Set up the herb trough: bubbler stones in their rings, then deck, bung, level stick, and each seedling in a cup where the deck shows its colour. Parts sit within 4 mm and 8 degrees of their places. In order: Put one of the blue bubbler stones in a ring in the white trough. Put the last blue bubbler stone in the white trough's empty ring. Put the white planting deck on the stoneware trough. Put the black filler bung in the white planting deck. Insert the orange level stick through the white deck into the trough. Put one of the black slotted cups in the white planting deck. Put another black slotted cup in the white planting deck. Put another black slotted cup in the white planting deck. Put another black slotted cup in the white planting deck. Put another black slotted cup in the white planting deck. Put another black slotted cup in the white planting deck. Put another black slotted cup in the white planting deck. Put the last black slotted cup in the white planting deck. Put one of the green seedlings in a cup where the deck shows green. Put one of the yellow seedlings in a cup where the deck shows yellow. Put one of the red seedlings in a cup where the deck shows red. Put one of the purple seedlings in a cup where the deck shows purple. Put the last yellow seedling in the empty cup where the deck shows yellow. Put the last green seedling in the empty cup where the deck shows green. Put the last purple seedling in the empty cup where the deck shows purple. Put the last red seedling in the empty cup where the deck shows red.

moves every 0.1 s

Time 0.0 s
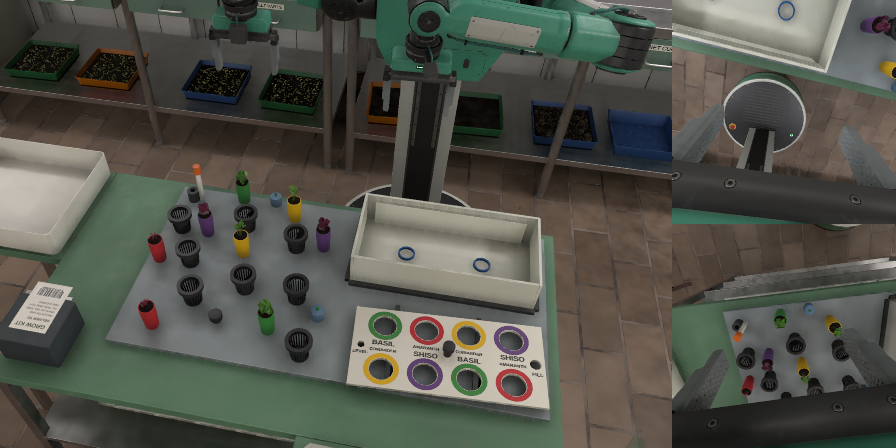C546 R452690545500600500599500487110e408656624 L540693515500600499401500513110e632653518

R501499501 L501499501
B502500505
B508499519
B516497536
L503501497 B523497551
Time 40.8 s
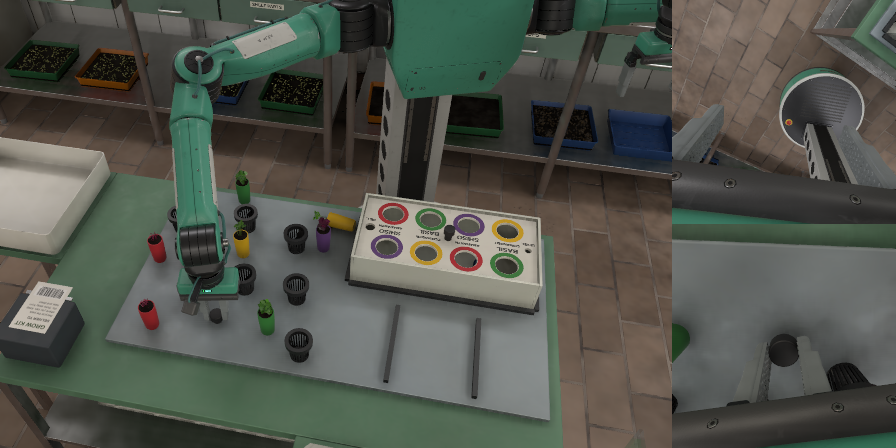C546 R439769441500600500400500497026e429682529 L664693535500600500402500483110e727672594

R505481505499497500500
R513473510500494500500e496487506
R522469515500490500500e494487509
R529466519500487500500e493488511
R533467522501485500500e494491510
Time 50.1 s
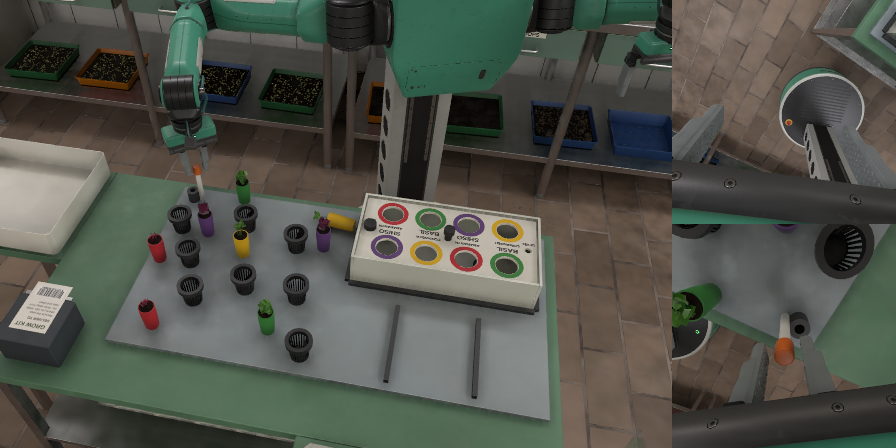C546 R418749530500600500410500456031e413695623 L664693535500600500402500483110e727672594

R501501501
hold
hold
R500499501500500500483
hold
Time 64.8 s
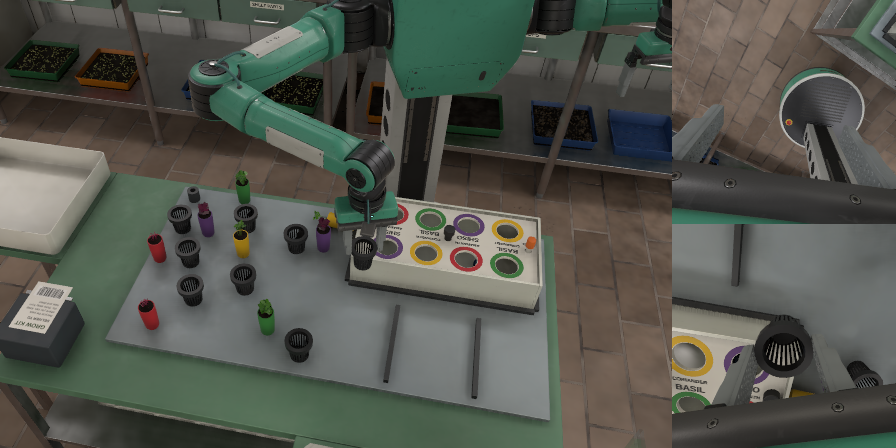C546 R517735459500600500401500483052e440681516 L664693535500600500402500483110e727672595

R551493504e533492474
R551495504500500500500
R550498505
R550499505
R550499505
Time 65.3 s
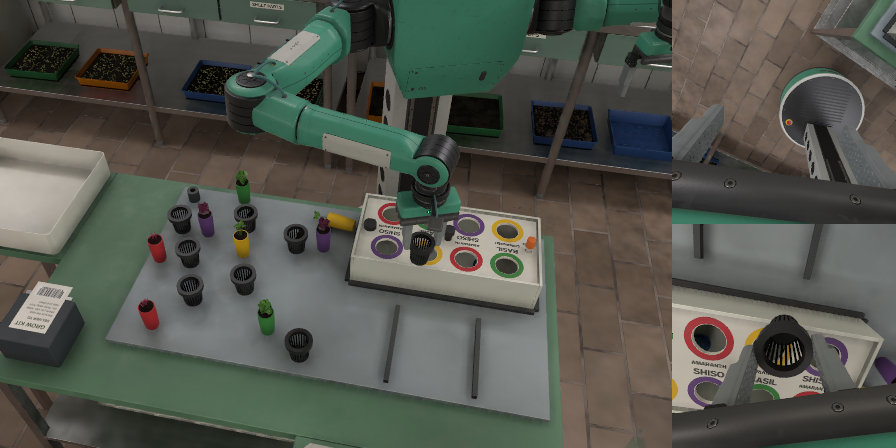C546 R545734461500600500401500483052e460678503 L665693535500600500402500483110e727672595

R551500505
R551501504
R551501504
R550500505e545498487
R547501505e546498489
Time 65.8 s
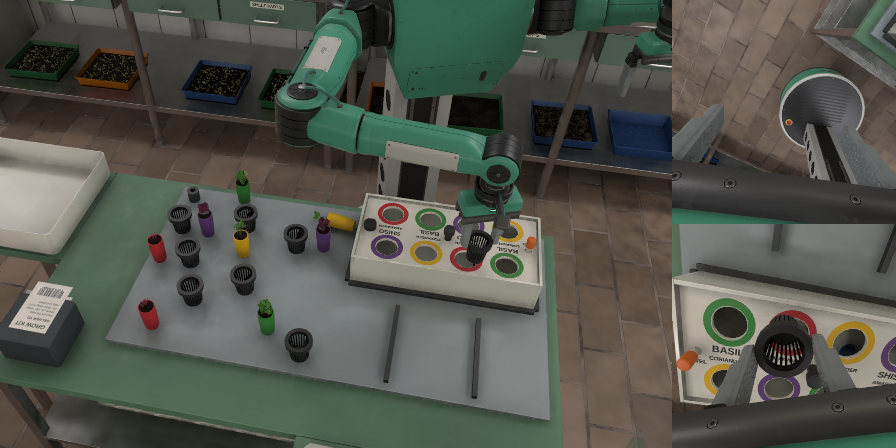C546 R574735463500600500401500483051e484678494 L665693535500600500402500483110e728672595

R544502504
R535504503
R527506503
R514508502
R505508501
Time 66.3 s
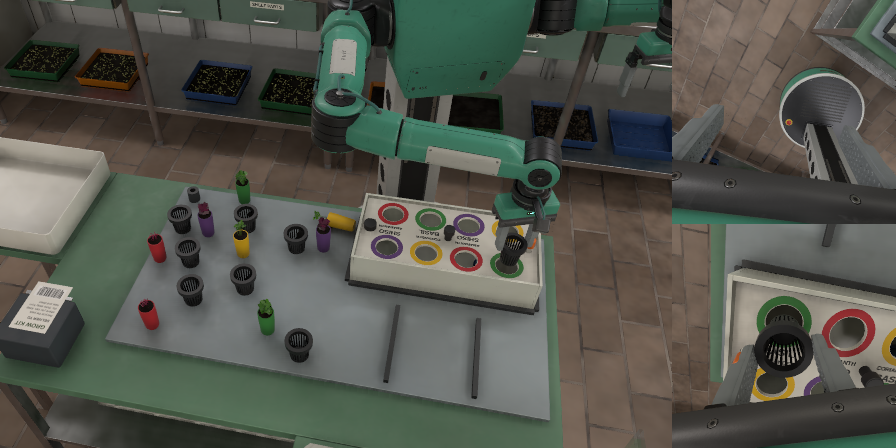C546 R590739464500600500401500483051e500679492 L665693535500600500402500483110e727672595

R500505501500500500500
hold
hold
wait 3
R498498501
hold
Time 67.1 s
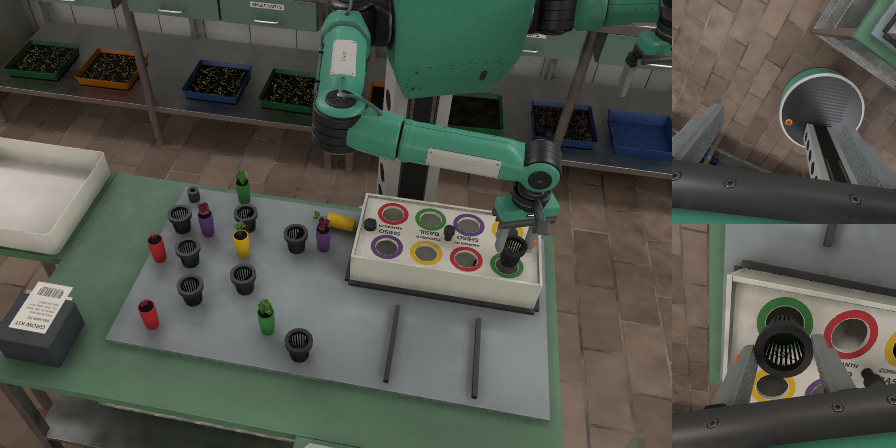C546 R590739464500600500401500483051e501680491 L665693535500600500402500483110e728672595

R498499501
hold
hold
R499504500
R498508500
R498512500
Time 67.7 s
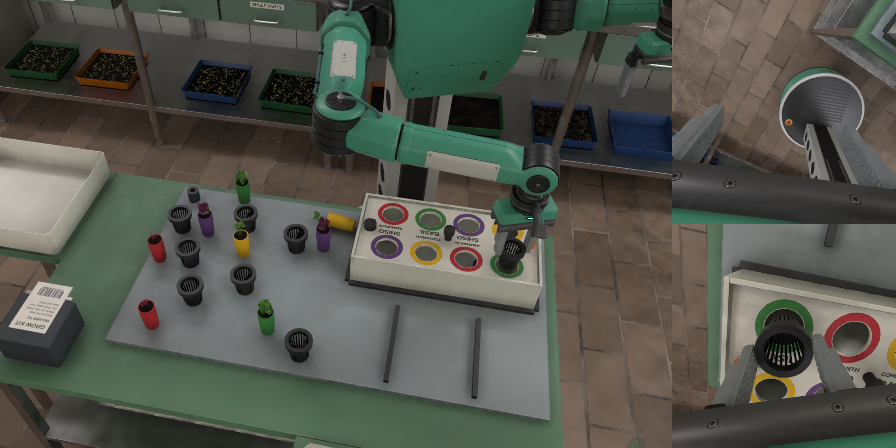C546 R590742464500600500401500483051e501681491 L665693535500600500402500483110e728672595

R498515500
R499518501
R499519501
R499516501
R499511501
